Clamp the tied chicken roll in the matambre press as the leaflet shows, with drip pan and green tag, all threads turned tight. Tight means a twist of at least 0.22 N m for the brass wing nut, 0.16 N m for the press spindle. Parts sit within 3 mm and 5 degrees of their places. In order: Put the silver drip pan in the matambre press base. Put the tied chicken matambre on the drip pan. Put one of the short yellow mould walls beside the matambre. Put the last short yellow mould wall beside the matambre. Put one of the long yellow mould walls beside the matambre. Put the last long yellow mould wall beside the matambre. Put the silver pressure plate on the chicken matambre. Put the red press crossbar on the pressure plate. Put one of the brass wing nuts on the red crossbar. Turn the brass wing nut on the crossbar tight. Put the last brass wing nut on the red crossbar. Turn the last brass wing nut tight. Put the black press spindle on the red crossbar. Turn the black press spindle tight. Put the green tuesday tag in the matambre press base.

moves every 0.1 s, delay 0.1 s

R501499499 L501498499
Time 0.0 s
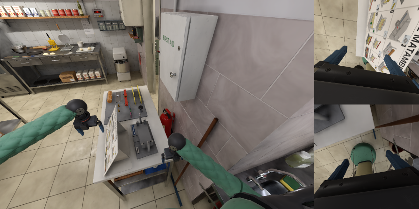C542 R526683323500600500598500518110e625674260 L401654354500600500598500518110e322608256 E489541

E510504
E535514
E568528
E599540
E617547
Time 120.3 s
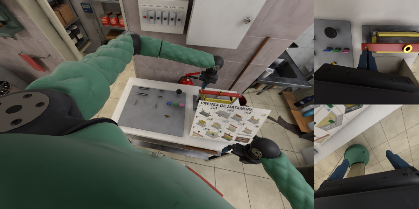C558 R609678272500600500588500452110e650631153 L588666391500600500593500464004e464582394 E529557

hold
L499503499500500501500
L498507499
L498509499
L498506500
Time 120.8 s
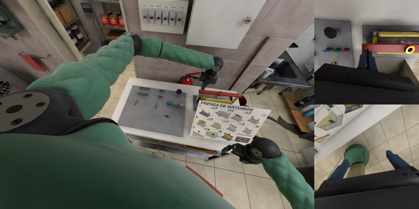C558 R609678272500600500588500452110e650631153 L588668391499600500593501464004e465583394 E529557

L499505499
L499505499
L498504499
hold
hold
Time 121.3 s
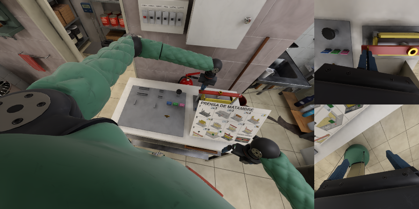C558 R609678272500600500588500452110e650631153 L588671391500600500593500464004e465585393 E529557

hold
L498500499500503500500
L499500499500521500500e508496500
L499500499500541500500
L498500499500552500500
L498500499500554500500e508495500
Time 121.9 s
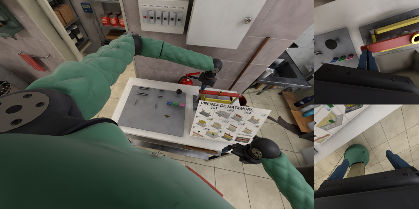C558 R609677272500600500588500452110e650631153 L588671391500600500572500431004e466583394 E529557

L498500499500553500500
L498500499500553500500e509494500
L498500499500553500500
L498500499500554501500e509493500
L498500500500554501500
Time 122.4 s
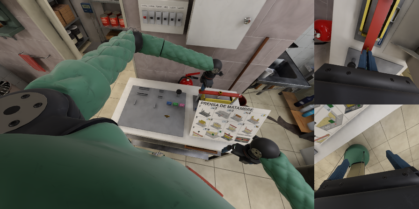C558 R609678272500600500588500452110e650631153 L588671391500600500485500401004e467579395 E529557

L498500500500553500500e509494500
L498500500500553500500
L498500500500554500500
L498500500500554500500e509495500
L498500501500555500500
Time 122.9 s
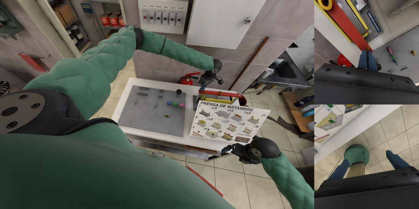C558 R609678272500600500588500452110e650631154 L588671391500600500410500456004e468575395 E529557

L499500501500553500500
L499500501500553500500e508497499
L499500501500553500500
L499500501500554500500
L499500501500553500500e508498499
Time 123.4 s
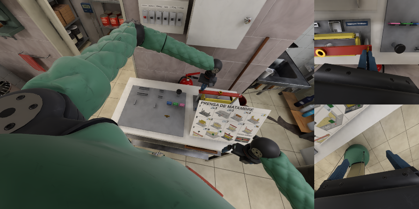C558 R609677273500600500588500452110e650631154 L588671391499600500413499549004e470571396 E529557

L499500501500553500500
L500500501500554500500e508497499
L500500500500549500500
L500500500500531500500
L500500500500512500500
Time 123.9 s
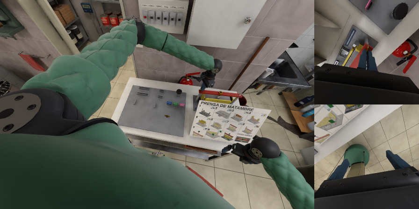C558 R609677272500600500588500452110e650631154 L588671391499600500485499599004e471568396 E529557

hold
hold
L500500500500500500540
L500500500500500500540
L500500500500499500540
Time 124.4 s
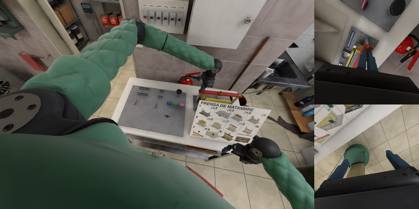C558 R609677272500600500588500452110e650631153 L588671391499600500491500600017e471568396 E529557

L499498500500499499523
L498497499
hold
L498498499500500500500
L498497500
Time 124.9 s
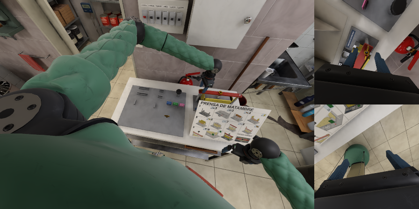C558 R609677272500600500588500452110e650631153 L588671391500600500490500599050e470568396 E529557

L499497499500496500500
L499497499500477500500e505501499
L498498499500456500500
L498498500500445500500
L498499500500443500500e503508498
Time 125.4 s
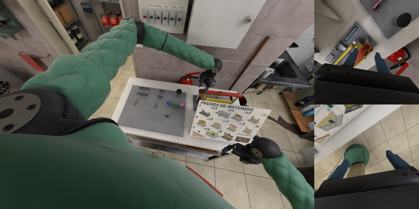C558 R609677272500600500588500452110e650631153 L588670391500600500450500587050e470568396 E529557

L498499499501443500500
L499498499501442500500
L499499499500442500500e504510498
L499498500500442500500
L499499500500443500500
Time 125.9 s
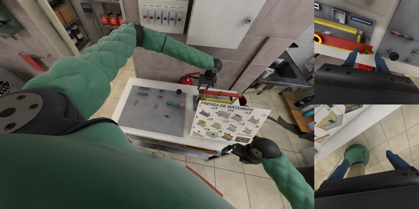C558 R609677272500600500588500452110e650631153 L588670391500600500400500501050e469571396 E529557

L498499499500443500500e503512497
L498499499500442500500
L499498500501443500500e504507498
L498500499501443500500
L499498499500442500500
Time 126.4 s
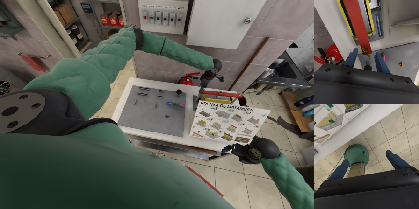C558 R609678272500600500588500452110e650631153 L588671391499600500447500415050e468575395 E529557

L499499499500443500500e503512497
L499498500500442500500
L499498500500443500500e503510497
L497499500500442500500
L498498500501442500500e503511497
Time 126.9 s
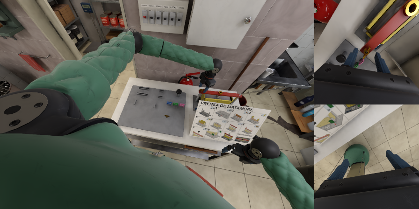C558 R609678272500600500588500452110e650631153 L588671391499600500547500412050e466580394 E529557

L498499499501443500500
L499499499500443500500e503514496
L499499499500442500500
L499498500501442500500e503512496
L498499499501443499500
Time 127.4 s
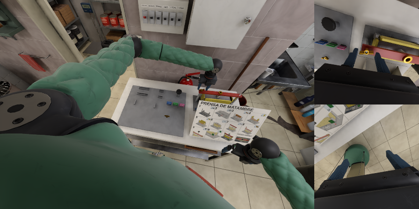C558 R609678272500600500588500452110e650631153 L588671391499600500600501495050e465586393 E529557

L498498500501443499500e502513496
L498499500500443500500
L499499500500444500500e504514495
L499499499500447500500
L499498499501465499500
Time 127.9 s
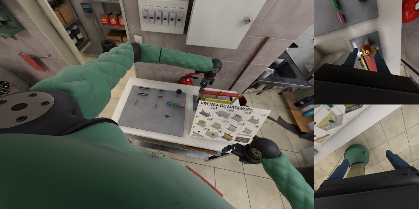C558 R609678272500600500588500452110e650631153 L588671391499600500556501583050e464592391 E529557

Le505503499
L498498500500498500500
hold
hold
L499499499500500500460
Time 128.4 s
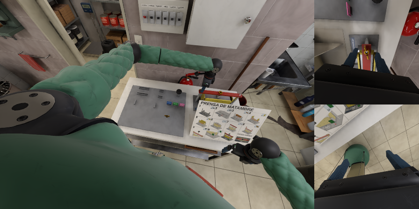C558 R609677272500600500588500452110e650631153 L588670391499600500538500593050e463593391 E529557

L499499499500500500460
L499499499500500500460
L498498500500500500473
hold
hold
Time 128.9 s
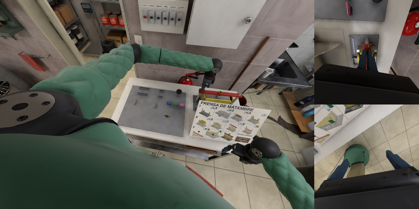C558 R609677272500600500588500452110e650631153 L588671391499600500538501593004e463593391 E529557

L498498500500504500500
L498498500500523500500
L498498500500544500500e507490502
L498498500500555500500
L498498500500557500500e508487503
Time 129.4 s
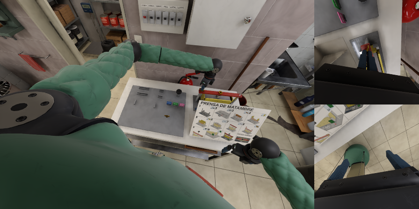C558 R609678272500600500588500452110e650631153 L588671391499600500572501570004e464591392 E529557

L498498500500557500500
L498498500500558500500e508489502
L498498500500558500500
L499498500500557500500e509491501
L499498500499557500500
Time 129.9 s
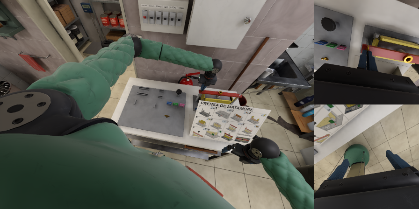C558 R609678272500600500588500452110e650631153 L588671391500600500597500474004e465585393 E529557

L499498500499557500500e510491501
L499498500500557500500
L499498500500558500500e510491501
L499498500500558500500
L499498500500557500500e509494500
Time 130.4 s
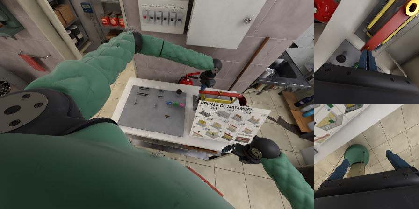C558 R609678272500600500588500452110e650631153 L588671391500600499528500404004e467580394 E529557

L499498500500558500500
L499498499500557500500e510492500
L499498499500558500500
L499498499500556500500e509494500
L499498499500558500500
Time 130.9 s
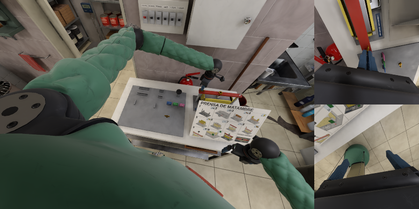C558 R609678272500600500588500452110e650631153 L588671391499600500432499427004e468575395 E529557

L499498499500558500500e508494500
L499498499500558499500
L499498499500558500500e508496499
L499498499499557500500
L499498499499558500500e508496499
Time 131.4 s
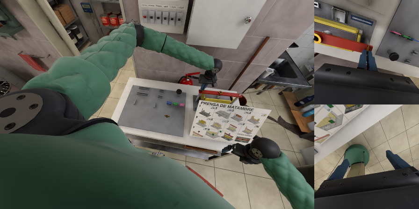C558 R609678272500600500588500452110e650631153 L588671391499600501402499522004e469571395 E529557

L498498499499557500500
L498498499500557500500e508498499
L498498499500557500500
L498498499499554500500e508498499
L498498499499535500500
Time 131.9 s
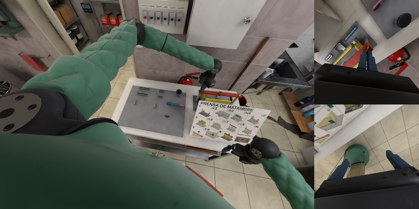C558 R609678272500600500588500452110e650631153 L588671391499600501468499595004e470569396 E529557

hold
L498498499500502500500
hold
L498498499500500500540
L498498499500500500540
L498498499500500500540
L498498500500500500540
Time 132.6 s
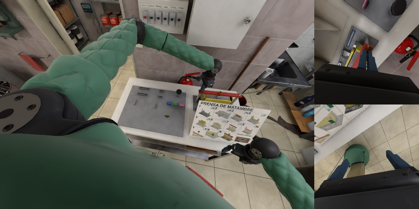C558 R609678272500600500588500452110e650631153 L588671390500600500488500599010e471567396 E529557

hold
L499499500
hold
hold
L498499499500496500500
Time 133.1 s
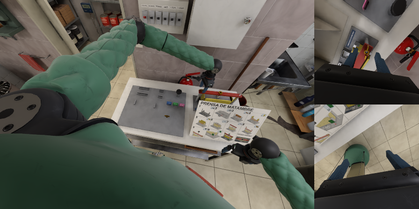C558 R609678272500600500588500452110e650631153 L588671391500600500488500599050e471568396 E529557

L498498499500477500500
L498498500500456500500e505508498
L499499500500444500500
L499499499501442500500e505509498
L498499499501443500500e504509498
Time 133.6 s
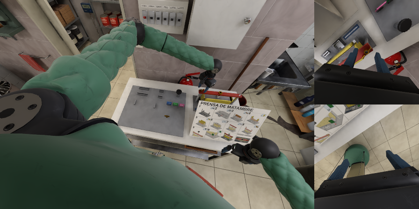C558 R609678272500600500588500452110e650631153 L588672391499600500440500580050e470570396 E529557

L499497500501442500500e503508498
L498498500500442500500e504509498
L498500499500442500500
L498499499500442500500e503510498
L499498499500442500500
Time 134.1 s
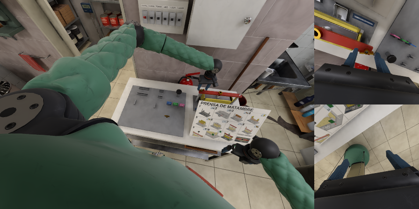C558 R609678272500600500588500452110e650631153 L588671391499600500401499490050e469572395 E529557

L499498500501443500500e503509498
L499499499501443500500
L499499499501443500500e503511497
L498499499500442500500e503511497
L498499500500442500500
